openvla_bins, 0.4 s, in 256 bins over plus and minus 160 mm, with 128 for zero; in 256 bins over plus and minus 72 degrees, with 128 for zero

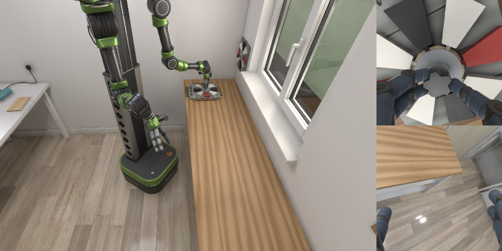R -116 93 988, 42 90 7, -19 16 -97, 126, tips 0 -75 146, 12 74 147, -12 74 147. L 169 -376 1935, -3 74 67, 45 -59 67, 24, tips 0 21 145, 12 -20 146, -12 -21 146. Base. Camera 1092, 1 -74 -67

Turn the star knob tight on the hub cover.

128 128 128 128 128 128 255 128 128 128 128 128 128 128 128 128 128 128 128 128 140 139 69 128 134 128 128 122 128 128 123 128 128 128 128
